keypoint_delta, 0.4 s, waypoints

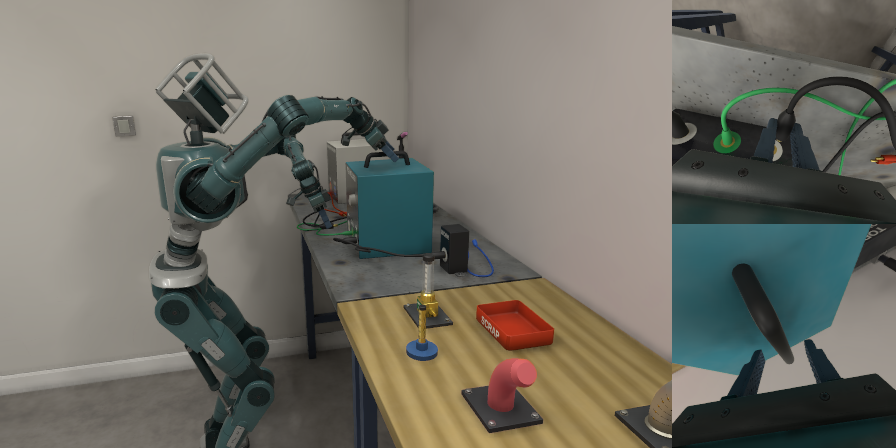R 172 295 1652, 64 71 30, -12 -29 95, 56. L -49 543 1707, 36 93 7, -16 -2 99, 20. Base. Camera 1487, -1 30 95, 100 3 0

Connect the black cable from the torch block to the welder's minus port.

R500500500 L514508500503500480497499519 B500500500
